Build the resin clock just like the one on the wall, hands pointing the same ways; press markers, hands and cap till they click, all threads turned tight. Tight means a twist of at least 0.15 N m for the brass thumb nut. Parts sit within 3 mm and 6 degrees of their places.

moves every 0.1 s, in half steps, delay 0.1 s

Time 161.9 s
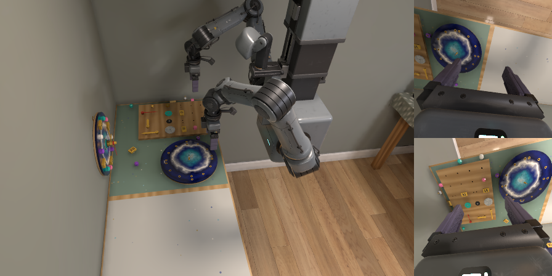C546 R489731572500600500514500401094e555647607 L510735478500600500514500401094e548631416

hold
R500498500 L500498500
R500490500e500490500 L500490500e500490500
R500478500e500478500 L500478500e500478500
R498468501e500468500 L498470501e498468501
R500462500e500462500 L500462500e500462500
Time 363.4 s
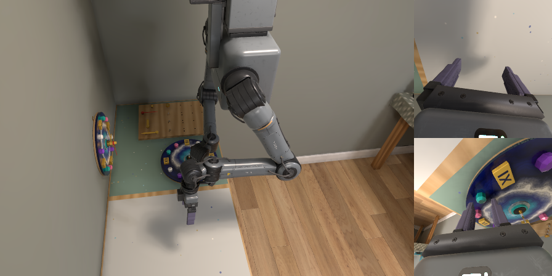C546 R503799490510594533404500528037e508735557 L486770409494598481522482404094e579723434

R470448570496502501500
R459468593494502502500
R455484606492502503500
R453490607492502503500
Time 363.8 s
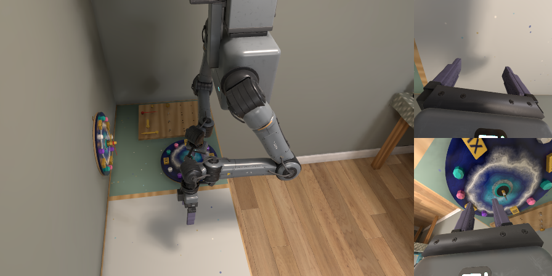C546 R495789506509595529404500529041e500734573 L486770409494598481522482404094e579723434

R455492606494502502500
R453492605494502502500
R453494605492502503500
R455496606494502505500
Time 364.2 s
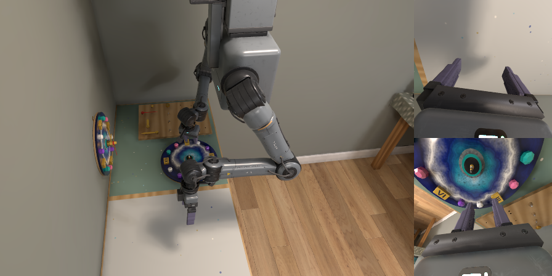C546 R485787529508597523405500531041e503729597 L486770409494598481522482404094e579723434

R455498606494502505500
R452498603492502503500
R452498603492502503500
R452500606492502503500
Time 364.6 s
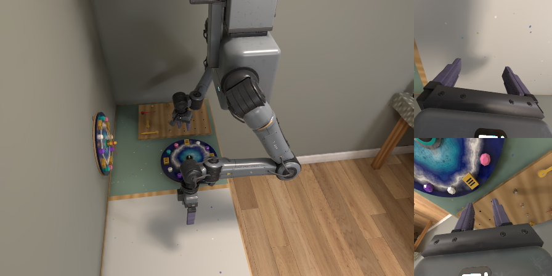C546 R475786553506598517405500532041e517722610 L486770409494598481522482404094e579723434

R452502606494502505500
R453504605495504504500
R455506603494504502500
R454508602494502502500e535534399
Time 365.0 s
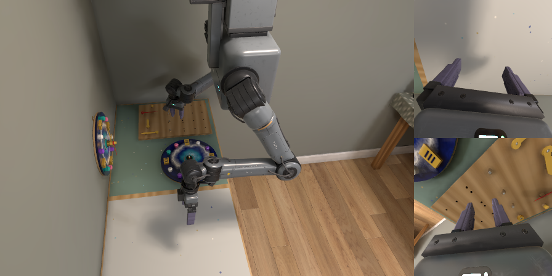C546 R464786576503599511406500534041e534724604 L486770409494598481522482404094e579723434

R457508602494502502500e511536392
R458510604494502502500e473534410
R453510605492502503500e441530434
R455514601492504503500
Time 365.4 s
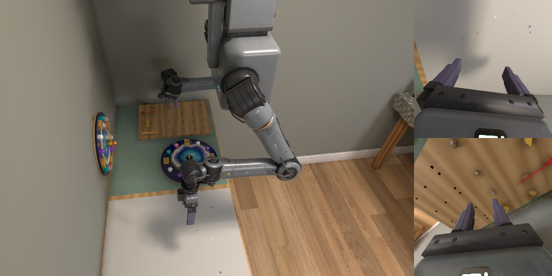C546 R455787599502600505407500536041e536732583 L486770409494598481522482404094e579722434

R459528588494502502500
R464540572494502502500
R479542538
R492538509
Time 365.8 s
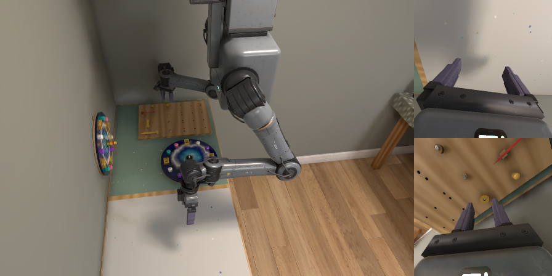C546 R447793618500600500407500538041e518736573 L486770409494598481522482404094e579723434

R499524496
hold
hold
R498502497
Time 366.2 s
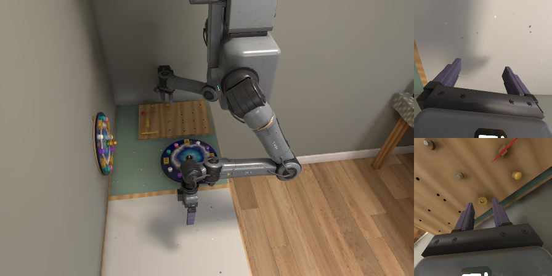C546 R446797619500600501407500538041e513736569 L486770409494598481522482404094e579723434

hold
hold
hold
R502518499
R502534499497498500500
